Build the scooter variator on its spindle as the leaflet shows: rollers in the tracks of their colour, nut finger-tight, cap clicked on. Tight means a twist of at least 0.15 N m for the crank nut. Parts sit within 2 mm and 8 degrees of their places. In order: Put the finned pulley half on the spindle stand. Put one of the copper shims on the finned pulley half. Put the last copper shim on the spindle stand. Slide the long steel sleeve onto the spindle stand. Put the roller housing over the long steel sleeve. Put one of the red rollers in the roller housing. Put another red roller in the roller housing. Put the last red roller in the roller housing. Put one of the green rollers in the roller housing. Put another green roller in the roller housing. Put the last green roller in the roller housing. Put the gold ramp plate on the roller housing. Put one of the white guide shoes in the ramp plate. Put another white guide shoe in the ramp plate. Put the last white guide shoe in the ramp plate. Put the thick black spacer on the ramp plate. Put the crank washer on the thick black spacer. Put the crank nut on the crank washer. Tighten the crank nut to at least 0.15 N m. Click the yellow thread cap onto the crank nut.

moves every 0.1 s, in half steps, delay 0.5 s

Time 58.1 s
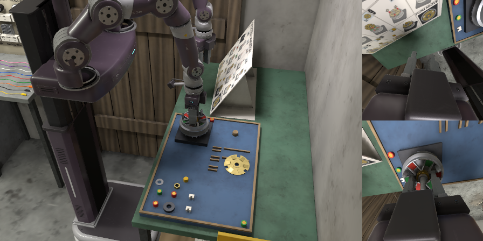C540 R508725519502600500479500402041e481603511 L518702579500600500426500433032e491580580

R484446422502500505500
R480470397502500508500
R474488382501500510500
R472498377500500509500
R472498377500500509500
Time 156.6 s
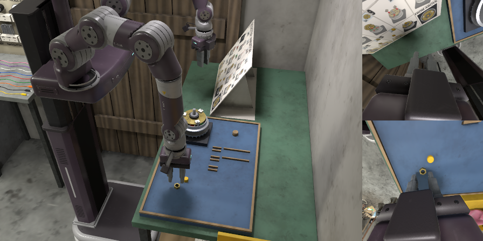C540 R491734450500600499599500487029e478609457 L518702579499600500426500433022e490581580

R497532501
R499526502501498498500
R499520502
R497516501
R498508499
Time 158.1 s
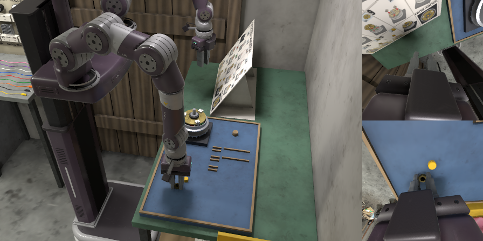C540 R492743450500600500599500488018e480618456 L518702579499600500426499433022e490581580

R521452606502436501500
R520452607502434501500
R521450606502434501500
R522450604500436500500
R521452606500434500500
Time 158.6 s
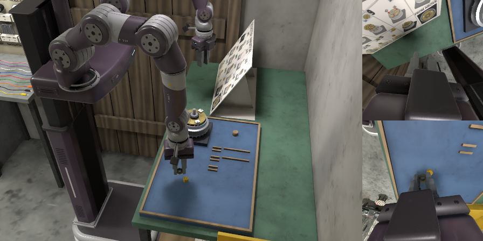C540 R495733462501600499599499512018e481609464 L518702579499600500426500433022e490581580

R523452607502434501500
R521452606502436501500
R521454601502438501500
R519460589502444501500
R512482561502462501500
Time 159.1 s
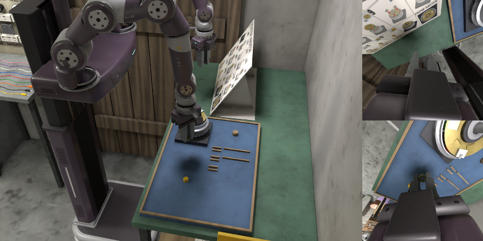C540 R501720490501600499575500567018e482597488 L518702579499600500426499433022e490581580

R505504532502480501500
R500510512
hold
hold
hold
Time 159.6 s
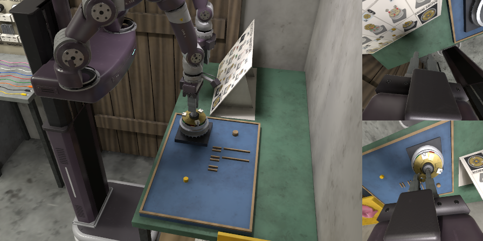C540 R507708516501600499528500596018e476589507 L518702579499600500426499433022e490581580

hold
hold
hold
R497498496
hold
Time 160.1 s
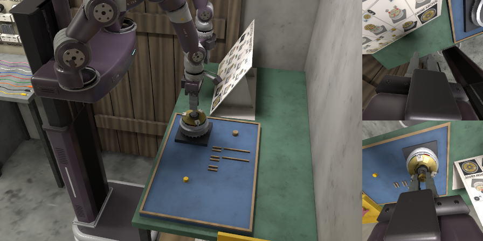C540 R508710519500600500523500597018e477591509 L518702579499600500426499433022e490581580

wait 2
R497504498500498500500
R497508498
R498512499
R498514499503500499500
R498518499
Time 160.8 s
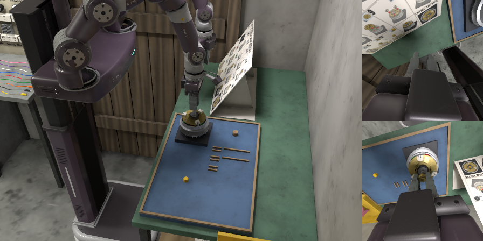C540 R507710518500600500523500597018e477591509 L518702579499600500426499433022e490581580

R497526498500500500500
R497520498
R497512498
R497504498
hold
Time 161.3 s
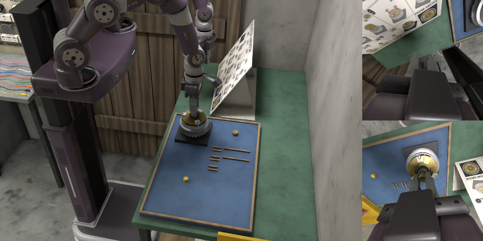C540 R508713518501600501523499597018e478593509 L518702579499600500426499433022e490581580

hold
hold
R497502498500530500500
R497502498500564500500
R497502498500590500500
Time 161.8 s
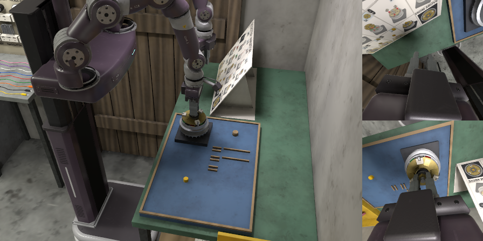C540 R508716518501600501522499597018e480596510 L518702579499600500426499433022e490581580

R497502498502606501500
R497502498502616501500
R497502498500618500500
R497502498500618500500
R497502498502618501500
R497502498502618501500
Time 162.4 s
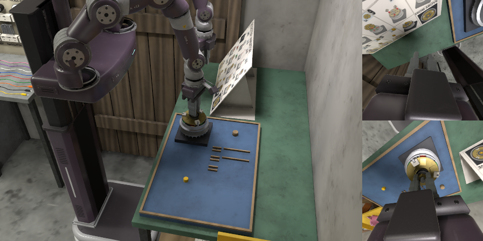C540 R508716518501600500559499581018e480596510 L518702579499600500426499433022e490581580

R497502498502618501500
R497502498502616501500
R497502498502618501500
R497502498502618501500
R497502498502618501500
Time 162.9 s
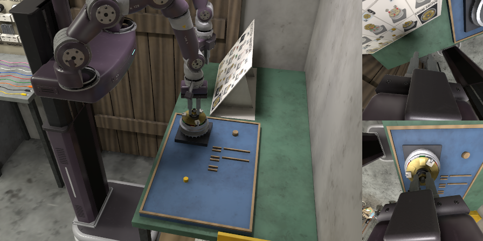C540 R508716518501600501597499475018e479596509 L518702579499600500426499433022e490581580

R497502498502618501500
R497502498502618501500
R497502498502616501500
R497502498502618501500
R497502498502618501500
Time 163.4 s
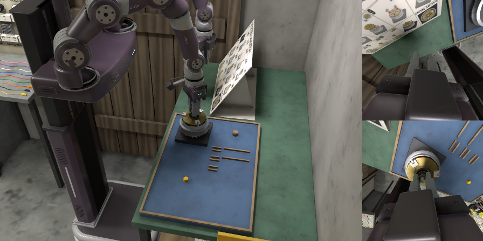C540 R508716518501600501522500402018e479596509 L518702579499600500426499433022e490581580

R497502498502618501500
R497502498502618501500
R497502498500618500500
R497502498500618500500
R497502498500612500500e509500500 Le498500499
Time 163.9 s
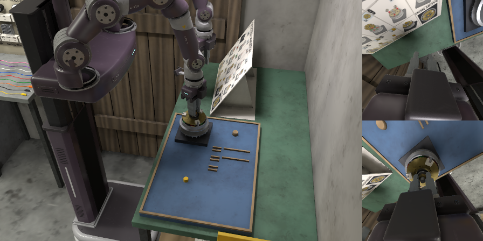C540 R508716518501600500431501427018e479596510 L518702579499600500426499433022e490581580

R497502498500586500500
R497502498500556500500
R497502498500528500500
R497502498500510500500
hold
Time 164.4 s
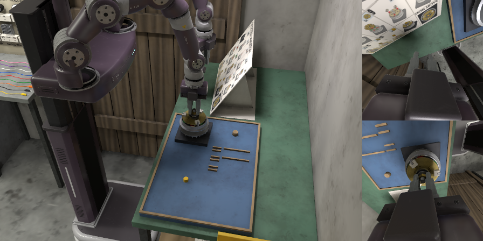C540 R508716519501600500404501528018e479596510 L518702579499600500426499433022e490581580

hold
R497500498500500500510
hold
R497500498
hold
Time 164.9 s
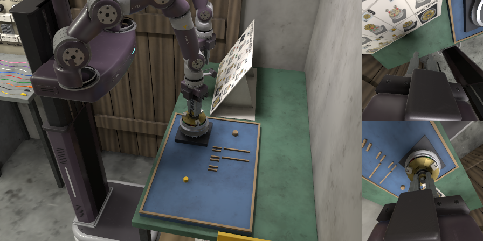C540 R508716518501600500427500568018e480596510 L518702579499600500426499433022e490581580

R497498498500484500500
R498498499500456500500
R498498499500426500500
R498498499500400500500
R498498499501388498500
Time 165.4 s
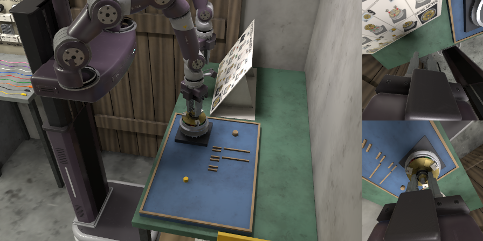C540 R508717518501600500427500568028e480596510 L518702579499600500426499433022e490581580

R497498498501384498500
R497500498500384500500
R498500499500384500500
R498498499500384500500
R498498499498384499500
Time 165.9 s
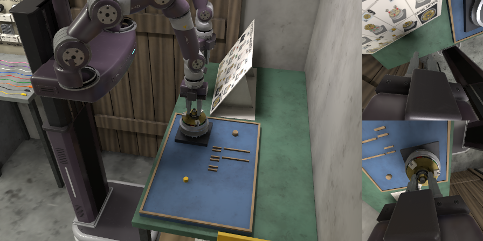C540 R508717518501600500401501512028e480596510 L518702579499600500426499433022e490581580

R498498499498384499500
R498498499500384500500
R498498499500384500500
R498498499500384500500
R497498498500384500500
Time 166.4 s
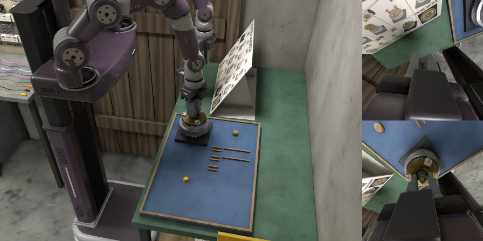C540 R508717518501600501443501418028e480596509 L518702579499600500426499433022e490581580

R497498498500384500500
R498498499499384497500
R498498499499384497500
R498500499500384500500
R498500499500384500500
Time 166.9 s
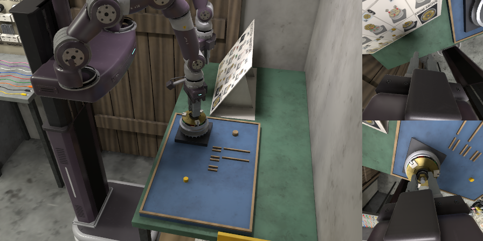C540 R508717518500600501547501412028e480596509 L518702579499600500426499433022e490581580

R498498499498384499500
R498498499499384497500
R497498498501384498500
R497498498500384500500
R498498499500400500500
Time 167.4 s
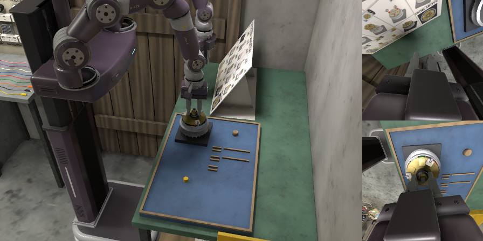C540 R508717518500600501600500501028e480596509 L518702579499600500426499433022e490581580

R498500499500430500500
R497500498500460500482
hold
hold
R497498498
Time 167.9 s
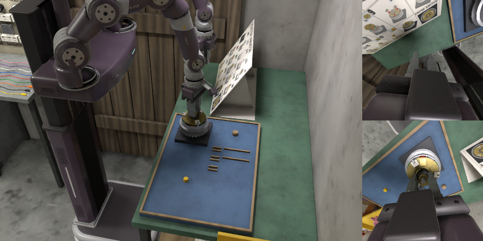C540 R508717518500600501546499589028e479596509 L518702579499600500426499433022e490581580

R497498498500516500500
R497498498500544500500
R497498498500574500500
R497498498500600500500
R497498498500612500500
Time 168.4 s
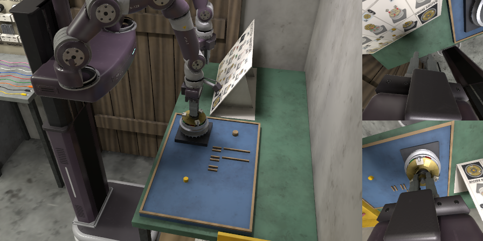C540 R508717518500600501522499597018e480597509 L518702579499600500426499433022e490581580

R497498498500616500500
R497498498500616500500
R497498498502616501500
R497498498502616501500
R497498498500616500500
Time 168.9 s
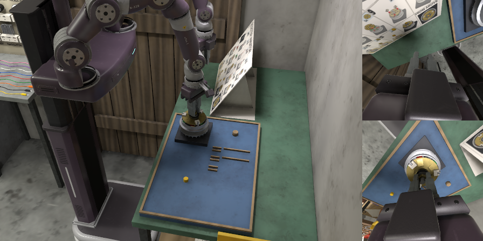C540 R508717518501600501582499557018e479597509 L518702579499600500426499433022e490581580

R497498498500616500500
R497498498502616501500
R497498498502616501500
R497498498502616501500
R497498498502616501500
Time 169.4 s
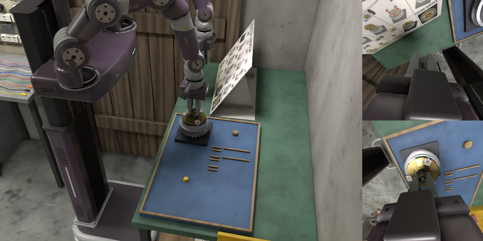C540 R508717518501600501593500464018e479597509 L518702579499600500426499433022e490581580

R497498498502616501500
R497498498502618501500
R497498498502618501500
R497498498502616501500
R497498498502616501500
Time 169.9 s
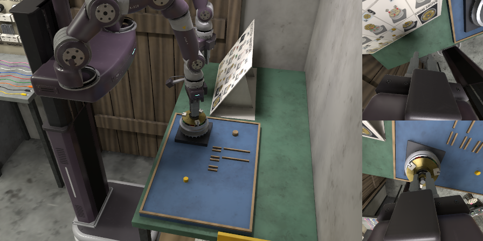C540 R508717518501600501511500401018e479597509 L518702579499600500426499433022e490581580

R497498498500616500500
R497498498500616500500
R497498498500616500500
R497498498500616500500
R497498498500600500500
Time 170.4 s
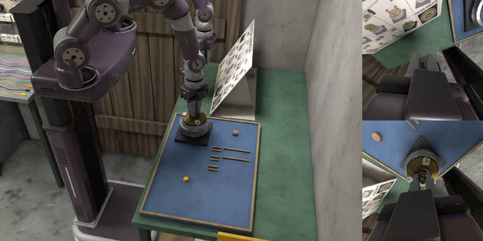C540 R508717518501600501417501445018e479597509 L518702579499600500426499433022e490581580

R497498498500570500500
R497498498500540500500
hold
hold
hold
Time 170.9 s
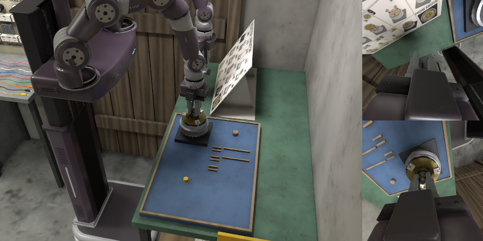C540 R508717518501600500412501547018e479597510 L518702579499600500426499433022e490581580

R497498498500500500510
hold
hold
hold
R498498499501484498500
R498498499500454500500
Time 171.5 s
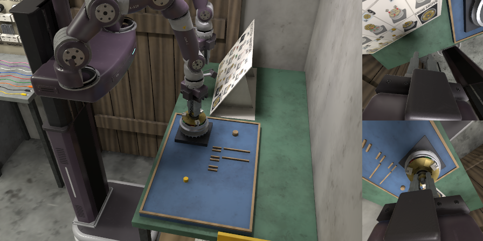C540 R508717518501600500427500568018e479597510 L518702579499600500426499433022e490581580

R498498499500424500500
R498498499500402500500
R498498499500390500500
R498498499500384500500
R498498499500384500500
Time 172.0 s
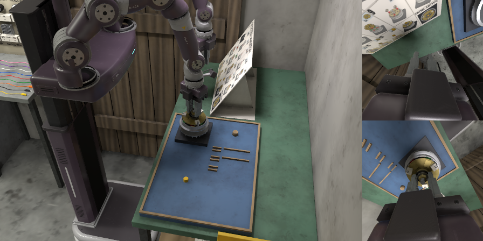C540 R507717518501600500424501565028e479597510 L518702579499600500426499433022e490581580

R498498499501384498500
R498498499501384498500
R498500499500384500500
R497500498498384499500
R497498498498384499500
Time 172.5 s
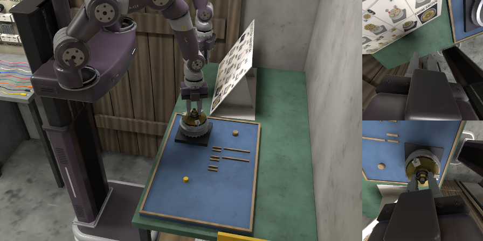C540 R507717518501600500402501480028e479597510 L518702579499600500426499433022e490581580

R498498499500384500500
R498498499500384500500
R497500498498382499500
R496498500498384499500
R497498501500384500500
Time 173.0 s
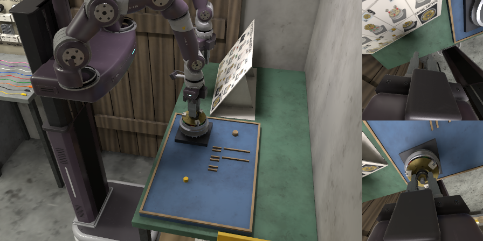C540 R508717518501600501473501404028e479597509 L518702579499600500426499433022e490581580

R498498499500384500500
R497498496498384499500
R498498499499384497500
R498498499500384500500
R498498499500384500500
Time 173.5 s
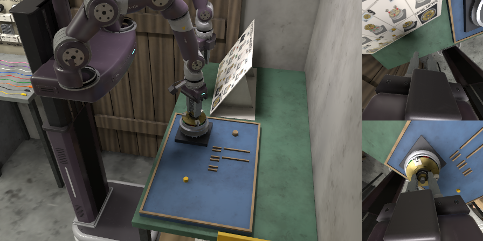C540 R507717518501600501573500431028e479597509 L518702579499600500426499433022e490581580

R498498499500384500500
R498500499501384498500
R497500498501400498500
R497498498499430497500
R497498498498460499482
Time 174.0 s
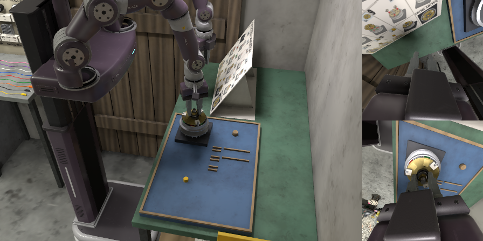C540 R508717518500600501594499533028e479597509 L518702579499600500426499433022e490581580

R498498499500484500500
hold
hold
R497498498500518500500
R497498498500546500500
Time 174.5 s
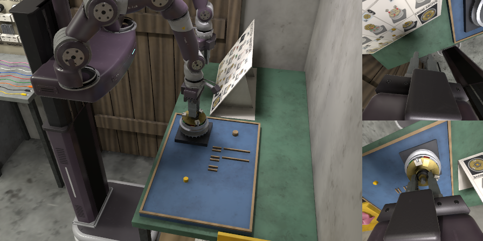C540 R507717518501600500526499597024e478597509 L518702579499600500426499433022e490581580

R497500498500574500500
R497500496502598501500
R497500496502612501500
R497500496500616500500
R497500496500616500500
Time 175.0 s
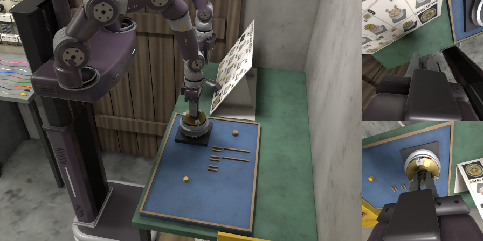C540 R508717518501600500527499596018e479597509 L518702579499600500426499433022e490581580

R497500496499616502500
R497500496501616503500
R497500498502616501500
R495500497500616500500
R495500497500616500500
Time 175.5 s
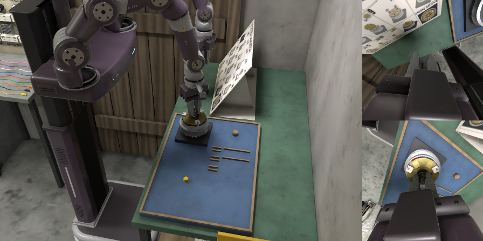C540 R508717519501600501592499538018e479597509 L518702579499600500426499433022e490581580

R495500497501616503500
R495500497502616501500
R495500497502616501500
R495500497502616501500
R495500497502616501500
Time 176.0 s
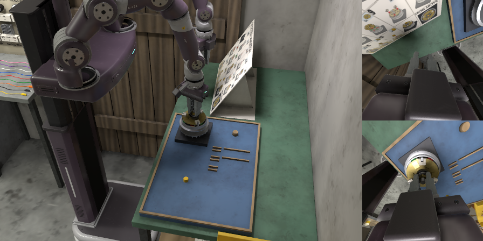C540 R508717519501600501569500428018e478597509 L518702579499600500426499433022e490581580

R497500498502616501500
R496500500502616501500
R496500500502616501500
R496500500502618501500
R496500500502618501500
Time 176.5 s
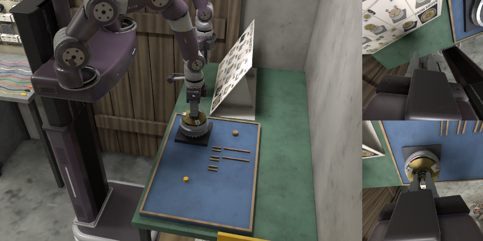C540 R508717518501600501478501402018e479597509 L518702579499600500426499433022e490581580

R496500500502616501500
R496500500502616501500
R497500498502600501500
R497500498500570500500
R498500499500540500500
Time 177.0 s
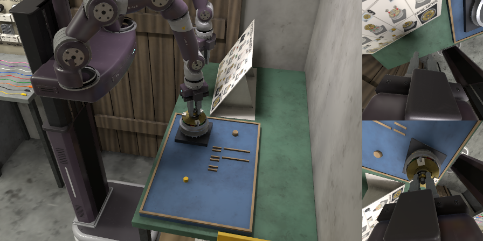C540 R508717518501600500403501475018e479597509 L518702579499600500426499433022e490581580

hold
hold
hold
R498498499500500500510
hold
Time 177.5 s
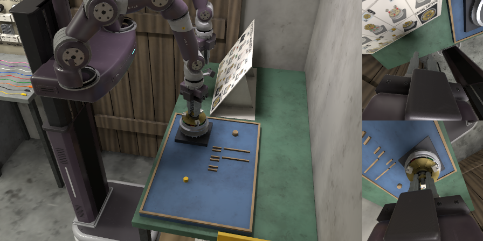C540 R508717518501600501422500563018e479597509 L518702579499600500426499433022e490581580

hold
hold
R497498498500484500500
R497498498500454500500
R498498499500424500500
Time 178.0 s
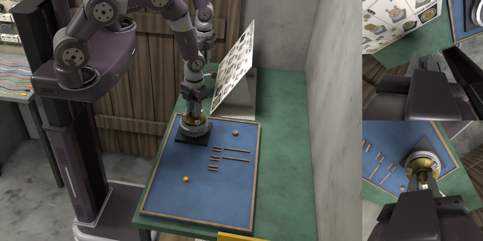C540 R508717518501600500427500568028e479597509 L518702579499600500426499433022e490581580

R498498499500402500500
R498498499500388500500
R498498499501384498500
R498498499501384498500
R497500498500384500500
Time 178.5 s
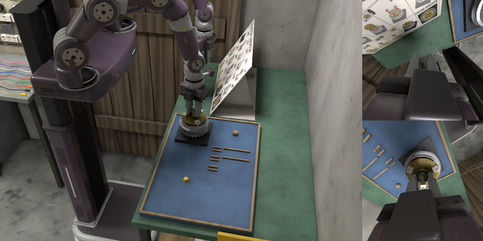C540 R508717518501600500413500549028e479597509 L518702579499600500426499433022e490581580

R498500499498384499500
R498498499498384499500
R497498501500384500500
R496498500500384500500
R497498498500384500500
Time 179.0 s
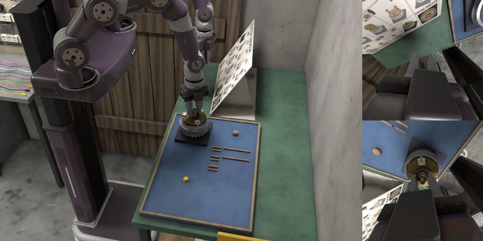C540 R508717518501600501420501440028e479597509 L518702579499600500426499433022e490581580

R497498498500384500500e508498502 Le498500499
R497500498500384500500
R498500499499384497500
R498498499499384497500
R498496499500384500500
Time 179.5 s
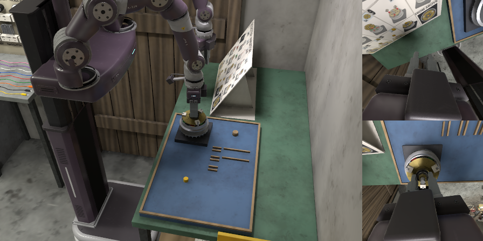C540 R508717518501600501505501400028e478598509 L518702579499600500426499433022e490581580

R498498499500384500500
R498500499498384499500
R498498499499384497500
R498498499501384498500
R497498498500384500500
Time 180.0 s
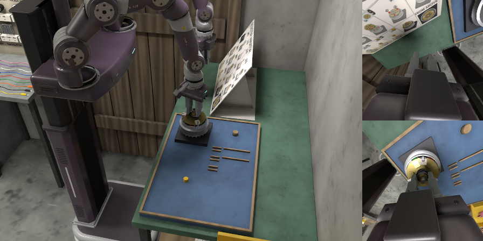C540 R507717518501600501591500459028e479597509 L518702579499600500426499433022e489581580

R497500498498384499500
R498498499498400499500
R498498499500430500500
R498498499500460500482
hold
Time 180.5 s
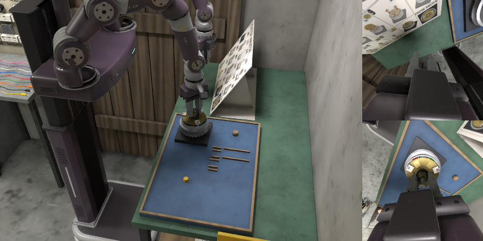C540 R508717518500600501579499562028e479597509 L518702579499600500426499433022e489581580

hold
hold
R497500498501516498500
R497500498501544498500
R497500498502576501500
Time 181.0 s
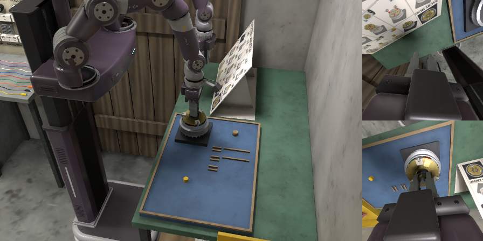C540 R508717518500600500522500598018e479597510 L518702579499600500426499433022e489581580

R497500498502600501500
R497500498502612501500
R497500498500614500500
R497500498500616500500
R497500498502616501500
